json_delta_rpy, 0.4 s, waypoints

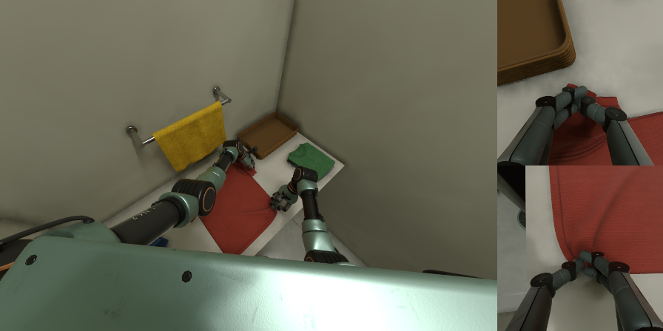R 396 -102 18, -24 35 -90, 71 70 8, 0, tips 0 -2 145, 12 7 149, -12 11 143. L 631 33 19, 27 -34 -90, -88 -48 -8, 0, tips 0 -3 143, 12 2 145, -12 0 144. Base. Head 5 57. Camera 122 6 790, 54 5 -84, 9 -100 0

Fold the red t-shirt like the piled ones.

{"right": {"position": {"x": -0.1, "y": -0.1, "z": -2.0}, "rotation": {"roll": 0.0, "pitch": 0.2, "yaw": 0.0}, "thumb": {"thumb_x": 0.0, "thumb_y": 26.8, "thumb_z": -18.8}, "index": {"index_x": 0.0, "index_y": -29.1, "index_z": -16.1}, "middle": {"middle_x": 0.0, "middle_y": -12.8, "middle_z": -5.1}}, "left": {"position": {"x": -2.2, "y": -0.5, "z": -4.0}, "rotation": {"roll": -0.1, "pitch": 0.4, "yaw": 0.0}, "thumb": {"thumb_x": 0.0, "thumb_y": -23.2, "thumb_z": -16.9}, "index": {"index_x": 0.0, "index_y": 19.8, "index_z": -12.3}, "middle": {"middle_x": 0.0, "middle_y": 17.8, "middle_z": -10.0}}, "base": {"forward": -0.2, "left": -0.1, "turn_left": 0.0}}
